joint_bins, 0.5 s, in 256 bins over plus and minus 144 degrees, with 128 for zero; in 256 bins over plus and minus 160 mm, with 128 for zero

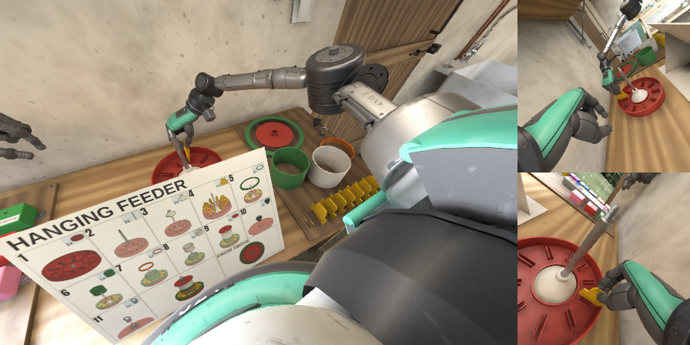R joints 90 28 -106 62 135 -45 -65, 592 -61 87, 4 10 -99, 23 97 10, 0, tips 15 41 124, 23 55 125, 6 54 126, -10 43 56, -22 42 50. L joints 79 53 -68 69 131 -75 -71, 558 230 239, 6 -34 -94, -16 93 -34, 5, tips 15 -33 125, 16 -61 126, 6 -44 75, -10 -40 66, -22 -39 60. Torso joints 320. Base. Head -31 50. Camera 89 -40 518, 50 -33 -80, -52 -85 3

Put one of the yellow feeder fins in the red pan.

126 127 129 127 128 129 127 0 128 128 128 128 128 128 128 128 128 128 128 128 128 128 128 128 128 128 128 128 128 128 12 128 128 128 128 128 128 128 128 128 128 128 128 128 128 128 128 128 128 128 128 128
